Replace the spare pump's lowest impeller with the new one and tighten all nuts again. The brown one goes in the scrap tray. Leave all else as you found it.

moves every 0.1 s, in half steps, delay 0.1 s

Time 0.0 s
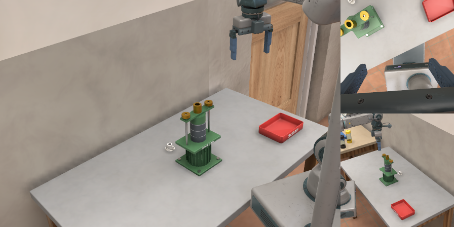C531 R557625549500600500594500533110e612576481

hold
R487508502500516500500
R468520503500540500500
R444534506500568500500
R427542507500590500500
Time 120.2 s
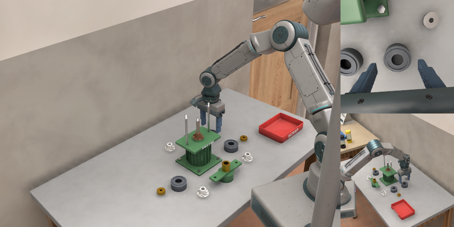C531 R529719592500600500433500574072e588609550

R494392486
R494392479
R491392474
R488394469
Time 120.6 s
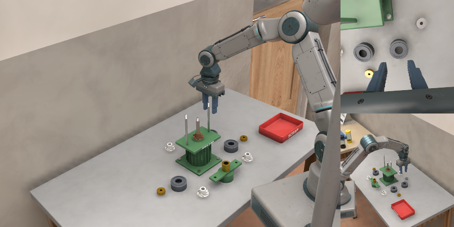C531 R528696589500600500433500574036e591600541

R486398464
R484402457
R479408446
R474416434
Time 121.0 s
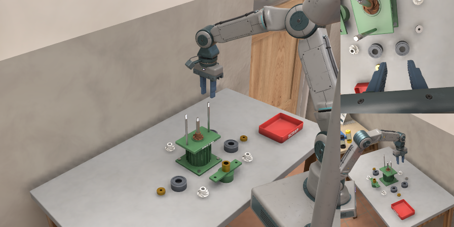C531 R525675582500600500433500574036e593592531

R471442422
R466476412
R468522417
R472562433
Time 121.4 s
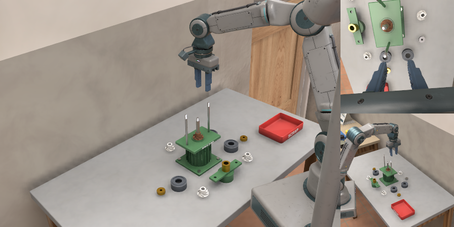C531 R519663567500600500433500574036e593587521

R481590452
R488604469
R493604481
R495600488
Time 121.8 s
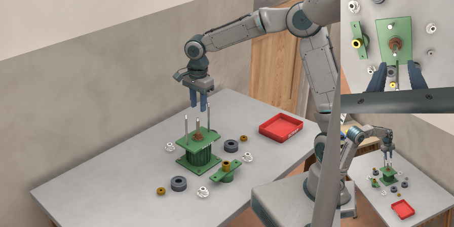C531 R515679556500600500433500574036e589588522

R497586495
R499568498
R500548500
R501534498
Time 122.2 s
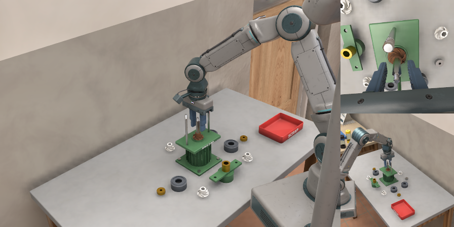C531 R514697554500600500433500574036e584592527

R500520500
R500508500
hold
hold
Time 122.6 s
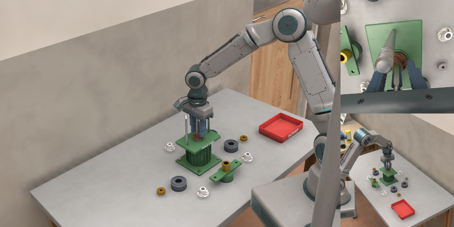C531 R514702554500600500433500574036e582594529

R500500500500500500464
hold
hold
hold
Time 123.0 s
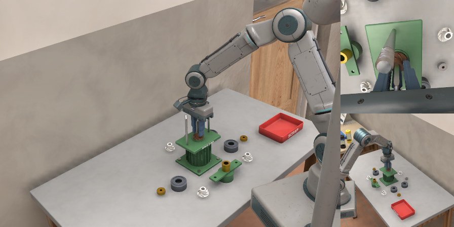C531 R514702554500600500433500574021e582594529

R500496500
R502472501
R502444501
R500414500
R500398500
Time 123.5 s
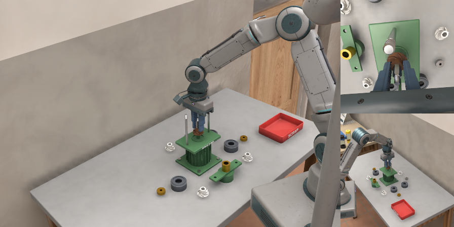C531 R514695554500600500433500574021e584592527

R500388500e530476469
R506388502
R527400514
R551420526
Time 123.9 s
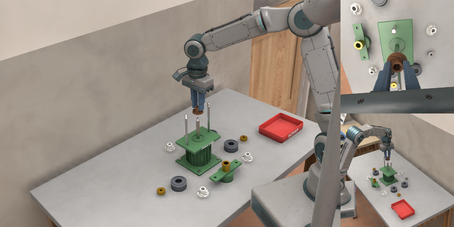C531 R515672554500600500433500574021e590587520

R574458539
R590492548
R597522552
R596534550
